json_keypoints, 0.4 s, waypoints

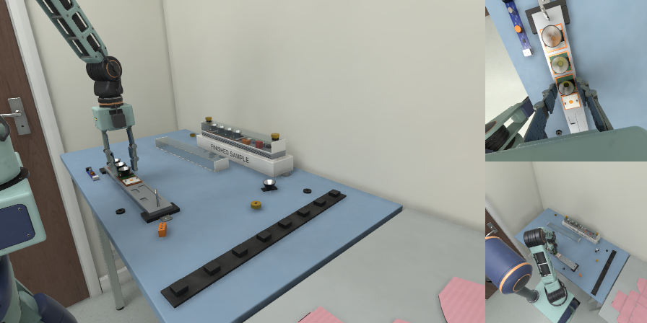R 337 296 54, 1 0 -100, 100 -2 1, 46. Base. Camera 97 -579 355, 59 73 -34, 77 -64 -4
{"arm": {"points": [336.5, 295.6, 174.0, 304.4, 296.6, 53.8, 370.1, 295.3, 54.2]}, "base": [0.0, 0.0, 0.000]}

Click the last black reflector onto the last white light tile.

{"arm": {"points": [338.5, 292.3, 189.8, 306.1, 293.2, 69.6, 371.9, 291.9, 69.9]}}
